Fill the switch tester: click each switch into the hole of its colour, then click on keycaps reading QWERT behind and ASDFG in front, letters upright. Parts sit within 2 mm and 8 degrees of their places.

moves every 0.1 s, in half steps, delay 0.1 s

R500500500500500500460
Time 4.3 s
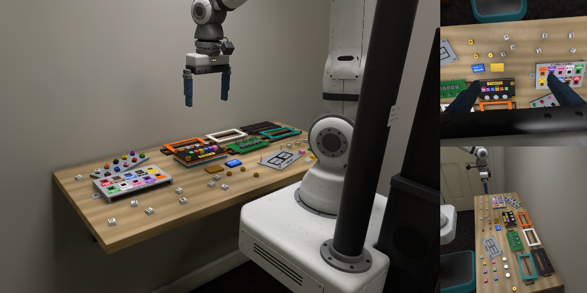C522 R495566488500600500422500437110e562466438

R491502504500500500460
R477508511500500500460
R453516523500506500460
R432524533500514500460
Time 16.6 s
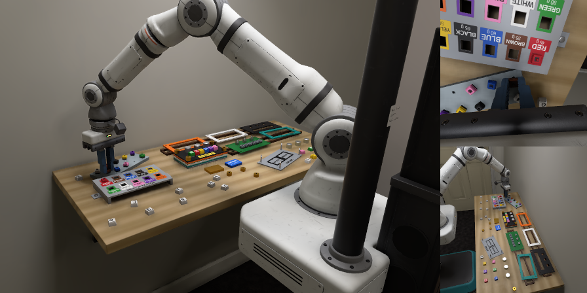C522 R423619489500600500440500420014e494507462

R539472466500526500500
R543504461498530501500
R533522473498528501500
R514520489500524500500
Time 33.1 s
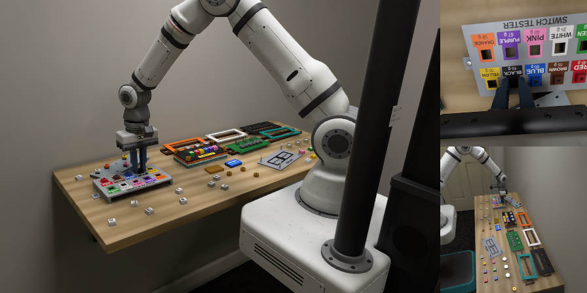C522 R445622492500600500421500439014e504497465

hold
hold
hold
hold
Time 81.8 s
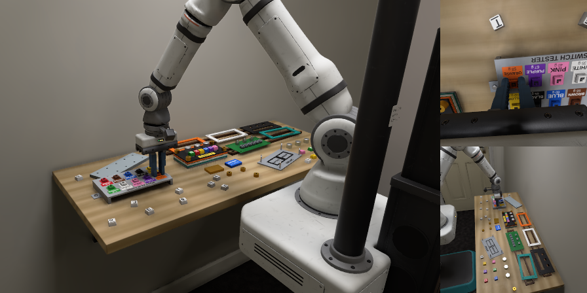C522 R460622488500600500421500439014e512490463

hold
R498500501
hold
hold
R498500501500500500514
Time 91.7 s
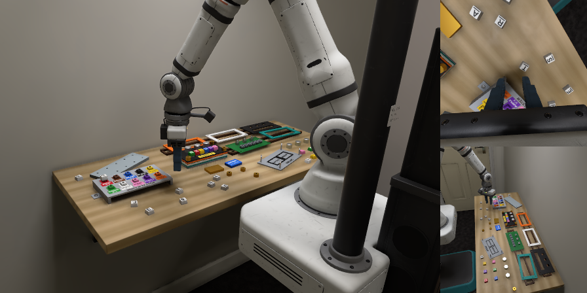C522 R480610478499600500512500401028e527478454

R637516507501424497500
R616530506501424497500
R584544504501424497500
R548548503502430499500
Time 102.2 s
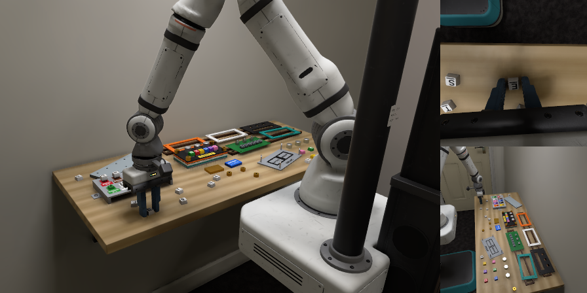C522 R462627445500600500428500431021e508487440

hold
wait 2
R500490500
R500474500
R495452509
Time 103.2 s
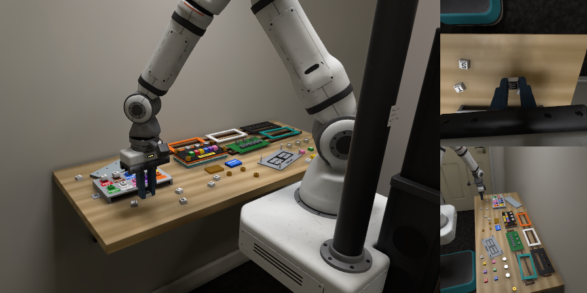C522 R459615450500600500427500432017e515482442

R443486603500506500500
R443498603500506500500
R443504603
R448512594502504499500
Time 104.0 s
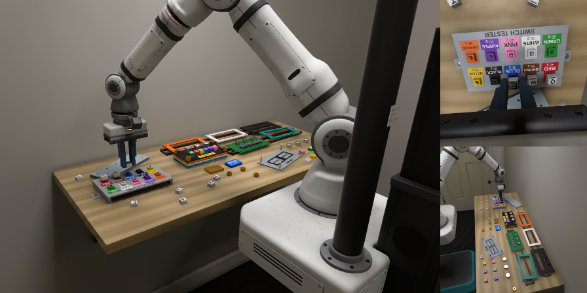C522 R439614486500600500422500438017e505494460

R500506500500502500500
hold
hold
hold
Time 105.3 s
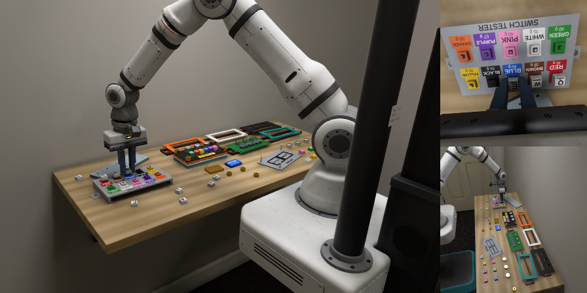C522 R438620487500600500421500439017e502498462

R500532500
R500534500
R500536500
hold
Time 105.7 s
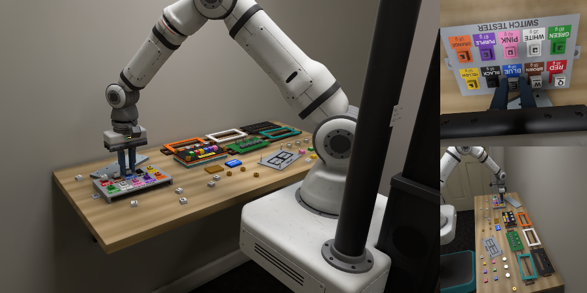C522 R438620487499600500421500439017e501498462

R500534500
R500520500
R500506500
R500502500
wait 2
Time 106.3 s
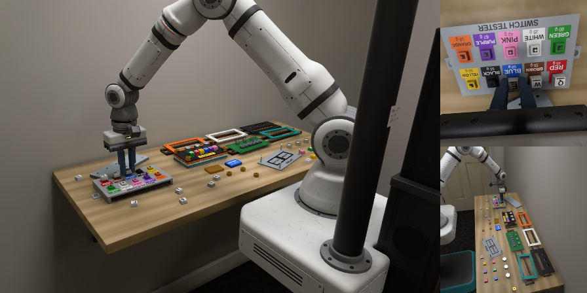C522 R438620487500600500421500439017e502498461

R500502500500500500511
hold
hold
hold
R500490500
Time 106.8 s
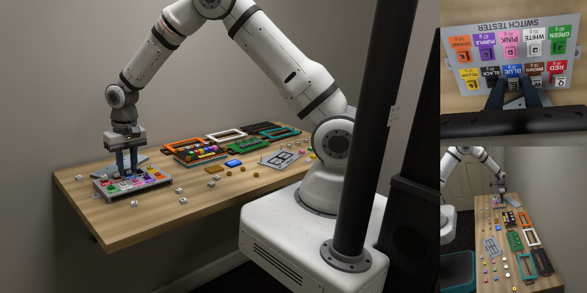C522 R438620487500600500421500439028e502498462

R502474499
R520460499
R552454497501496502500
R584462495500492500500
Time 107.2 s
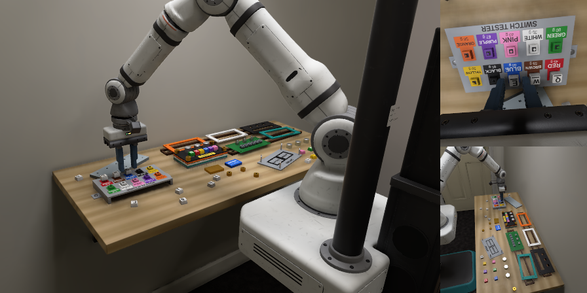C522 R439616487500600500421500439028e504495461

R606476493500490500500
R615492493499488498500
R619498494500488500500
R619500494500488500500
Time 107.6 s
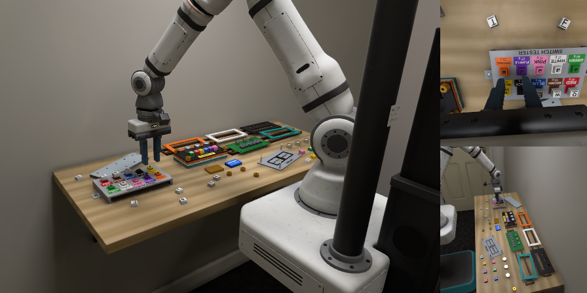C522 R459611486499600500425500434028e517484458

R618500492499488498500
R616506493499488498500
R616514493501488497500
R602528495502488499500
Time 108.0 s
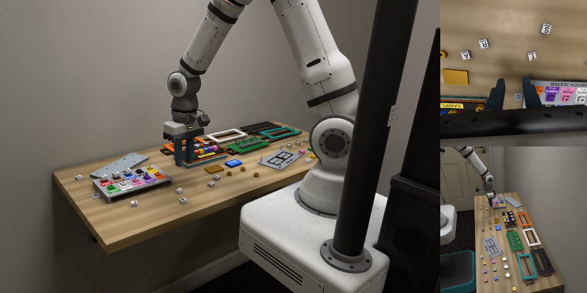C522 R483611484499600500431499428028e530477457

R575544495500488500500
R546548498499490498500
R520536499499492498500
R504520500502494499500
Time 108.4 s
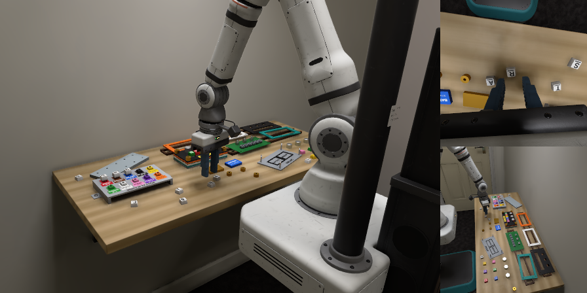C522 R500619483500600500437499422028e532477460

hold
hold
hold
R500514500
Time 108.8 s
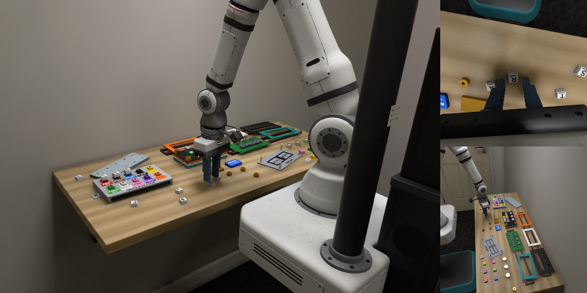C522 R500621483500600500439500421028e532477461

R500526500500502500500
R502528499
R500520500
R502512499
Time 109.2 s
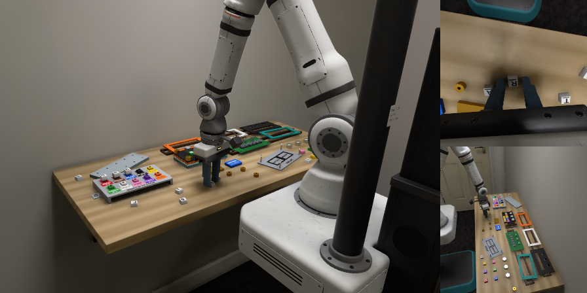C522 R500625483500600500438500421028e528480463

R500508500
R500504500
R500502500
hold
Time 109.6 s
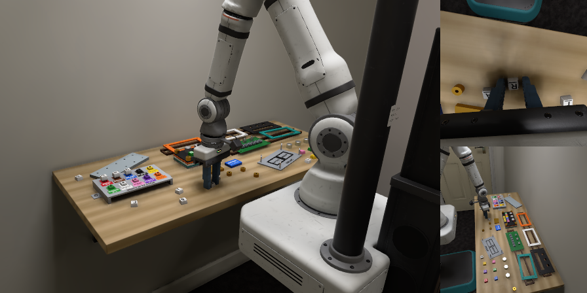C522 R500627483500600500438500421028e527481464

hold
R500500500500500500472
hold
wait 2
R500496500
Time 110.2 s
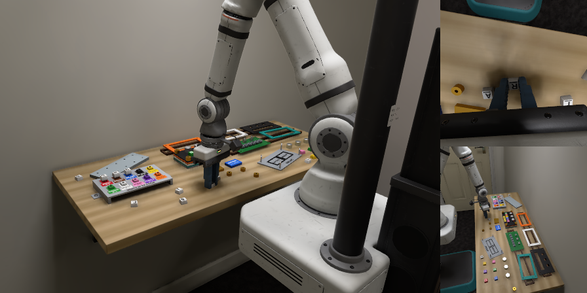C522 R500627483500600500438500421017e527481464

R500484500
R498466501
R484442503500504500500
R459426507498508501500
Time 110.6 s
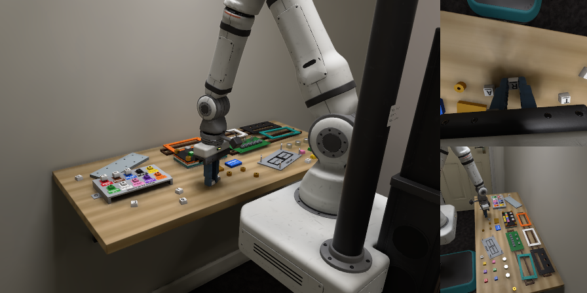C522 R500624483500600500438500421017e529479462

R418434513498512501500
R384454518499512498500
R363480524499512498500
R357494525500512500500
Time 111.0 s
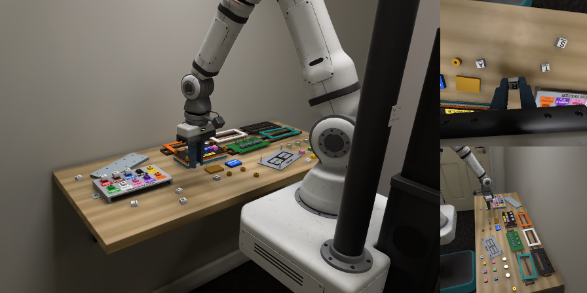C522 R485611486500600500433500426017e531477458

R360502523501514502500
R366506521501514502500
R389516518499514503500
R418524515499512503500
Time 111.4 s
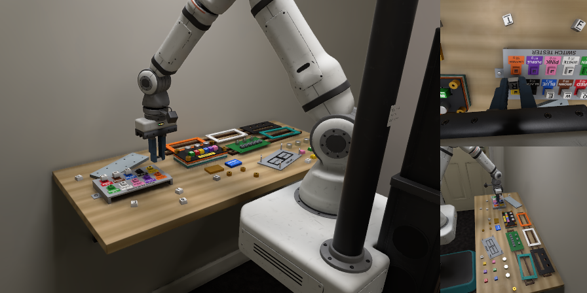C522 R457611490501600500426501432017e516486461

R455526508501510502500
R481520502501508502500
R496512500
hold
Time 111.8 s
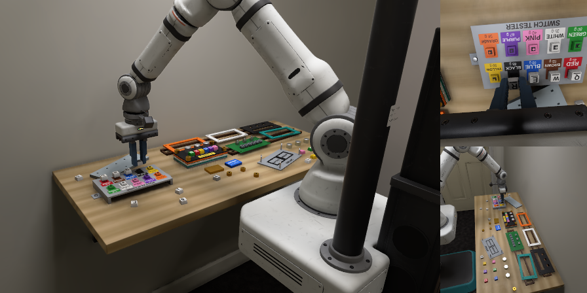C522 R445616492500600500422500438017e507493463

hold
hold
R502508499
R502516499
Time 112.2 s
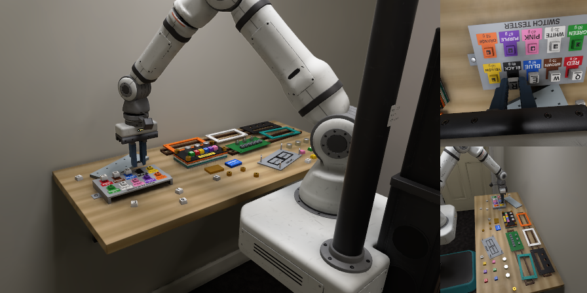C522 R445616492500600500421499439017e507494464

R500518500
R500514500
R500512500
R500514500
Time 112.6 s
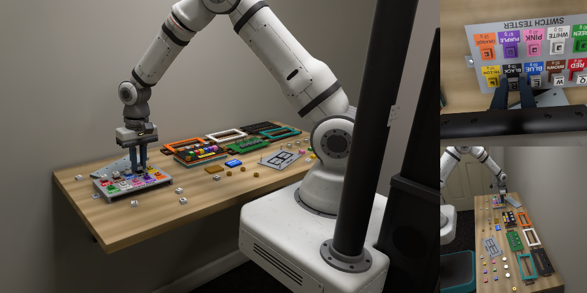C522 R445620492500600500421500438017e506495464

R500518500
R500522500
R500528500
R500532500
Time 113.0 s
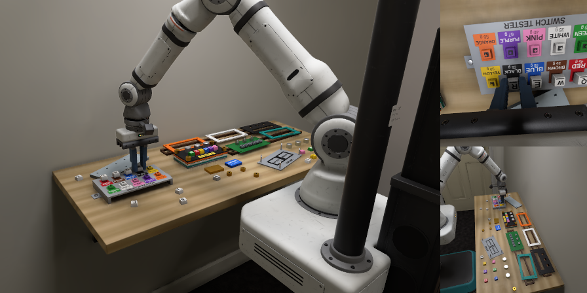C522 R445620492499600500421499438017e505496464

R500534500499502498500
R500536500
hold
R500532500
R500520500
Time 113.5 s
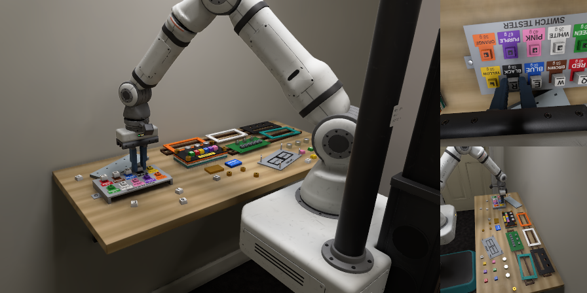C522 R445620492499600500421500439017e505496465

R500506500
R500502500
hold
hold
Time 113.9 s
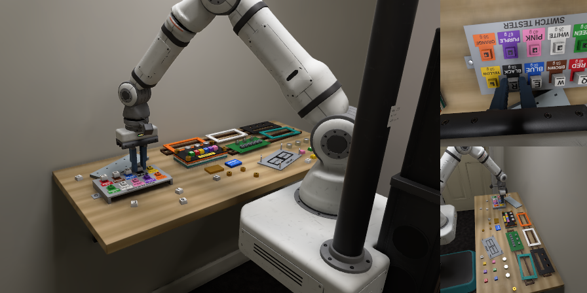C522 R445620492500600500421500439017e505496464

R500502500500500500511
hold
hold
hold
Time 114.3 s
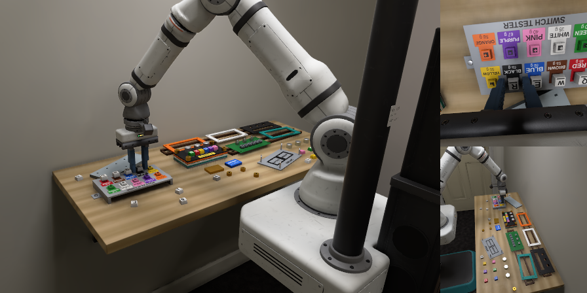C522 R445620492500600500421500439028e505496464

R502490499
R502476499
R517460489500496500500
R542454473500490500500
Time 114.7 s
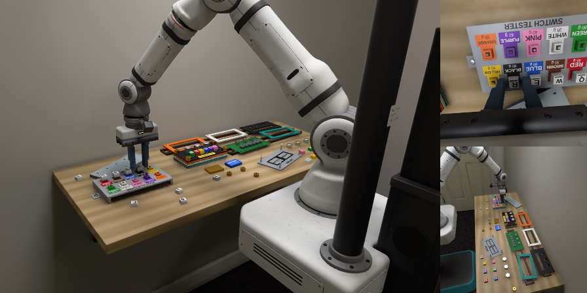C522 R446617492500600500421500439028e506495464

R571460454500484500500
R590476443500482500500
R599496439500480500500
R600514436500478500500
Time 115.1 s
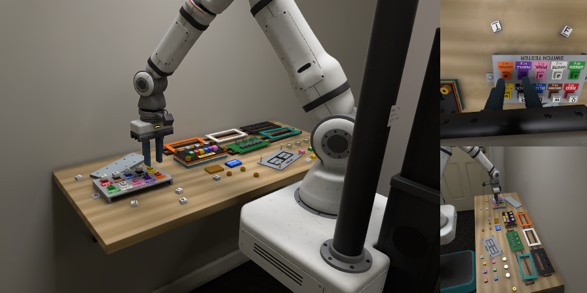C522 R461611483500600500428500431028e517485458

R587530445499478498500
R564544458499478498500
R538546477499480498500
R517536489500484500500
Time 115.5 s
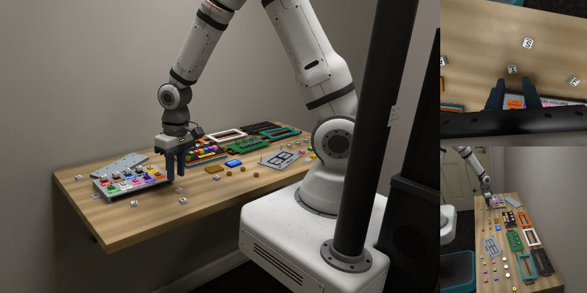C522 R476617473500600500440500420028e523480453

R505520497500488500500
hold
R498502501
hold
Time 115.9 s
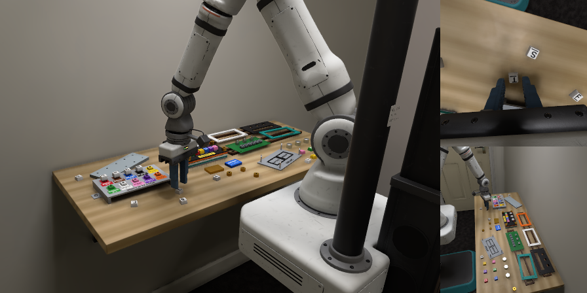C522 R478621472500600500445500416028e520481454

R500500500
R500502500
R500514500
R500526500500502500500
R501526502
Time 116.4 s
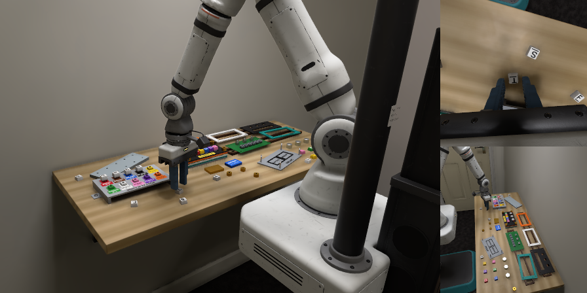C522 R477624472500600500445500417028e518483455

R501520502
R500512500
R500510500
R500504500
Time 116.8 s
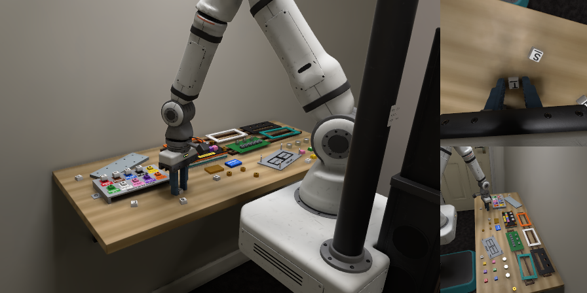C522 R478627472500600500444500417028e516484456

hold
hold
R500500500500500500472
hold
hold
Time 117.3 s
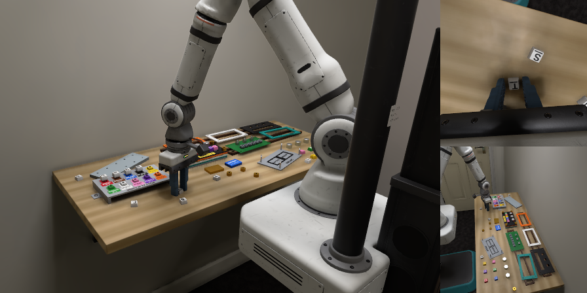C522 R478627472500600500444500417024e516485457

hold
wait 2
R500496500
R500482500
R498464501
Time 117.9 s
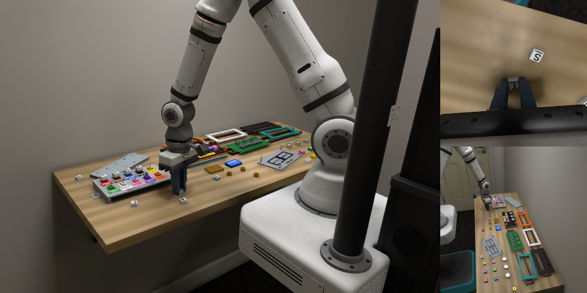C522 R478627472500600500444500417017e516485456

R488442512500506500500
R472428529500512500500
R450436553500518500500
R433456568500520500500
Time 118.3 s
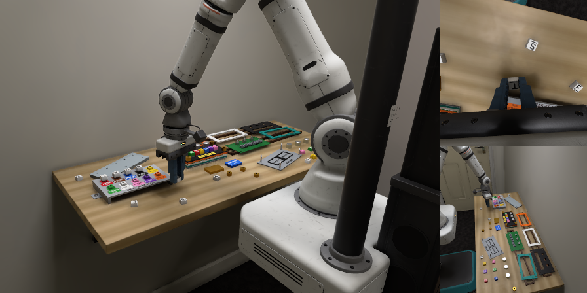C522 R475616475500600500441500419017e522480454

R421482580500520500500
R421498580500522500500
R430514572500522500500
R445524556500520500500
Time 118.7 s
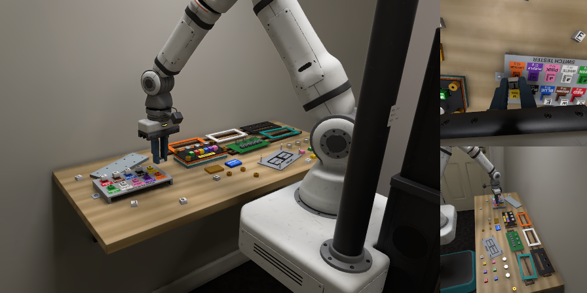C522 R460611490500600499430500428017e518485461

R467526534503518501500
R487520515503514501500
R498510501501508502500
hold
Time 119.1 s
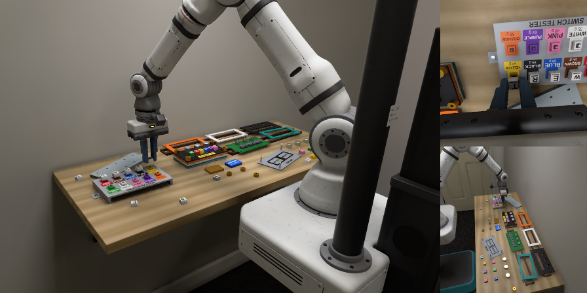C522 R453616498500600500422500438017e511492466

hold
hold
R500510500
R501518502
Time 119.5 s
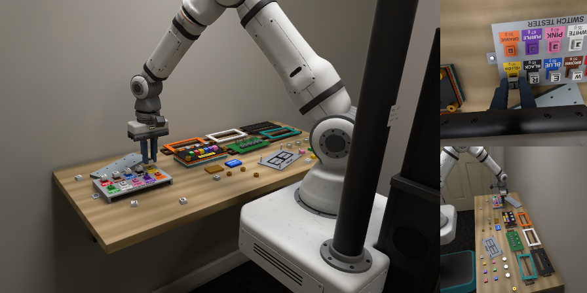C522 R453616498500600500421500439017e511492466

R501520502
R500512500
R500512500
R500514500
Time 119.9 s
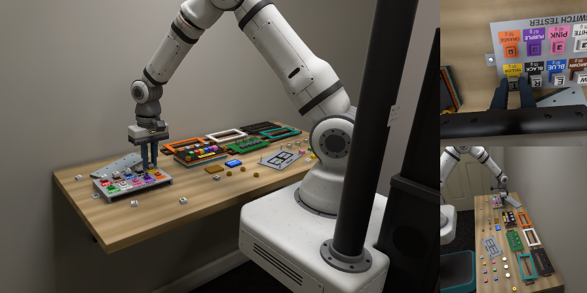C522 R453620498500600500421500439017e509493467

R500516500
R500522500
R500526500
R500530500
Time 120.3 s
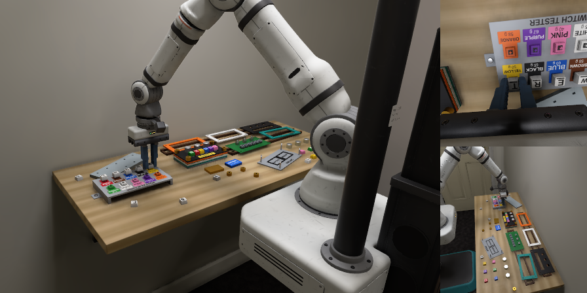C522 R452620498499600500421499439017e509494467

R500532500
R500534500
hold
R500532500
R500518500
R500504500
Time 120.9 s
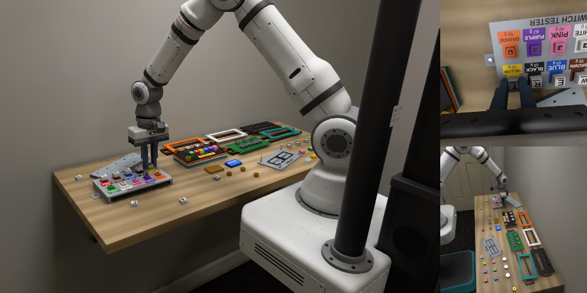C522 R452620498499600500421499439017e509494467

R500502500
hold
hold
R500502500500500500511
hold
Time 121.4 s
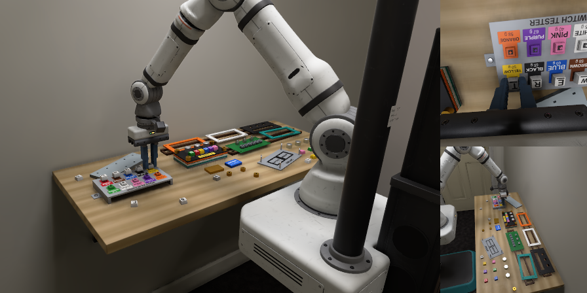C522 R452620498500600500421500439017e509494467

hold
hold
hold
hold
R502490499
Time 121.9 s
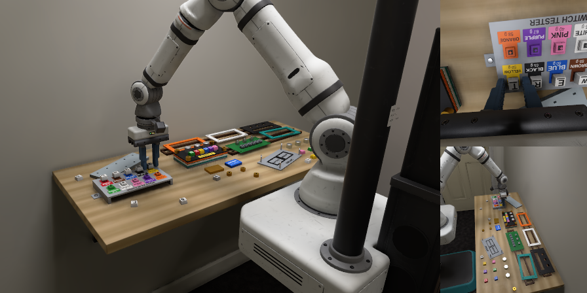C522 R452620498500600500421500439028e509494467

R502474499
R520460499500498500500
R549454496500496500500
R584462495500492500500
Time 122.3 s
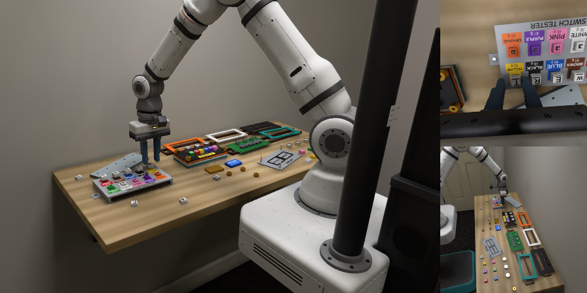C522 R455615498500600500421500438028e512491466

R609476492500490500500
R622490490500488500500
R624498491499488498500
R624504491501488497500
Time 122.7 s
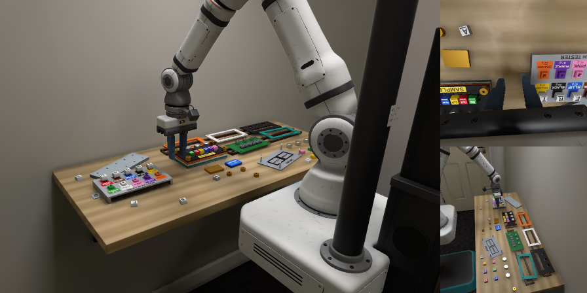C522 R477610496499600500426499433028e525481463

R622514490501488497500
R607530491500488500500
R579546493500488500500
R546548498499488498500
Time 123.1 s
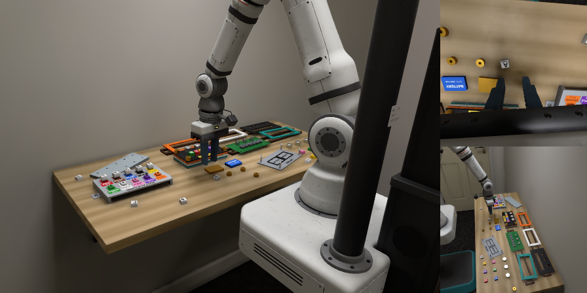C522 R500614494499600500432499427028e536476462

R520536499501490497500
R506520499502494499500
hold
hold
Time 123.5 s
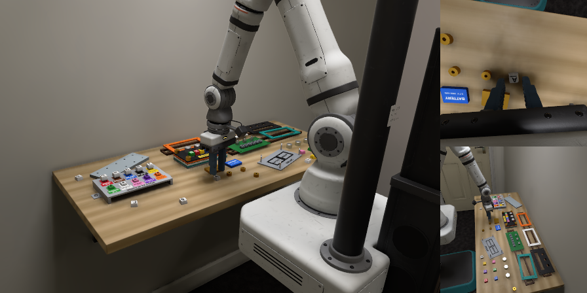C522 R504621494500600500437500423028e534478466

hold
hold
R498514501
R499526503
R501528502
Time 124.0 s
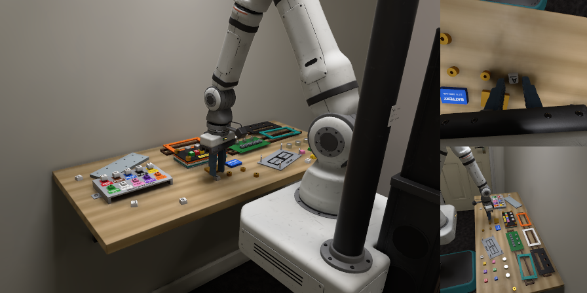C522 R504623494500600500436500423028e533479467

R500520500
R501512497
R500508500
R500504500
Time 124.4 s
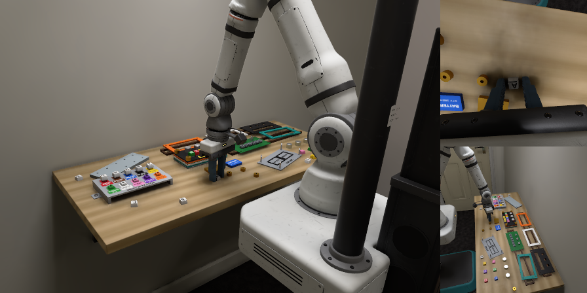C522 R504627494500600500436500423028e530482470

hold
R500500500
hold
hold
R500500500498502501472
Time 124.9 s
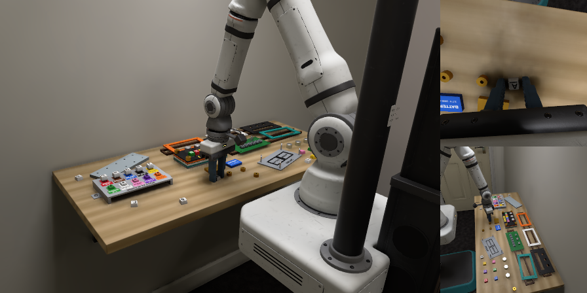C522 R504627494500600500436500423028e530482470

hold
R500500500500500500500
hold
hold
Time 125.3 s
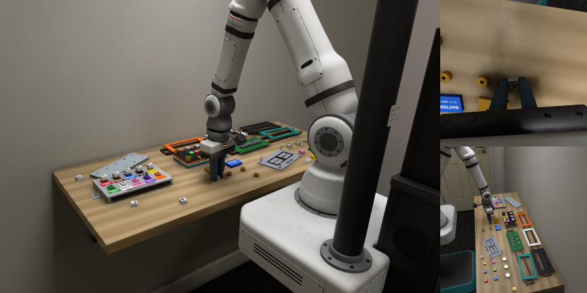C522 R504627494500600500436500423017e530482471

hold
R500490500
R500474500
R491452495500502500500
R475432490500504500500
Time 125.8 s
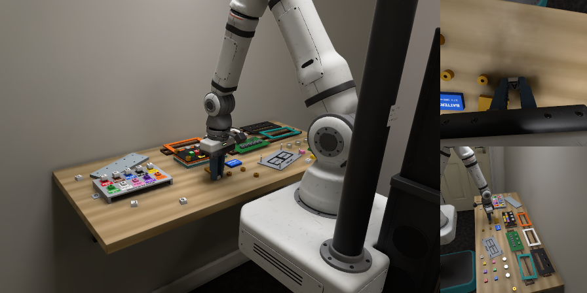C522 R504625494500600500436500423017e531481469

R446430480500506500500
R415444466500508500500
R391468457498508501500
R382486453498508501500
